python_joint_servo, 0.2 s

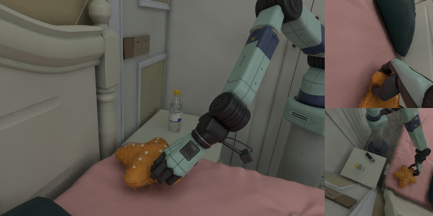R joints -93 67 22 68 -84 35 34, -83 711 139, 57 9 -82, -42 89 -20, 27, tips 18 23 123, 20 60 124, 4 69 125, -13 85 121, -27 84 109. Camera -541 962 543, 84 -39 -37, -40 -91 5
arm.servo_j([-1.620, 1.171, 0.385, 1.191, -1.460, 0.610, 0.599])
arm.gripper.move(0.027)
arm.move_thumb(0.018, 0.023, 0.123)
arm.move_index(0.020, 0.060, 0.124)
arm.move_middle(0.004, 0.069, 0.125)
arm.move_ring(-0.013, 0.085, 0.121)
arm.move_little(-0.027, 0.084, 0.109)

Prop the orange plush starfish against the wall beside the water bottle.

arm.servo_j([-1.481, 1.151, 0.550, 1.183, -1.288, 0.598, 0.381])
arm.gripper.move(0.009)
arm.move_thumb(0.020, 0.059, 0.110)
arm.move_index(0.019, 0.037, 0.116)
arm.move_middle(0.005, 0.052, 0.120)
arm.move_ring(-0.013, 0.079, 0.121)
arm.move_little(-0.027, 0.083, 0.109)
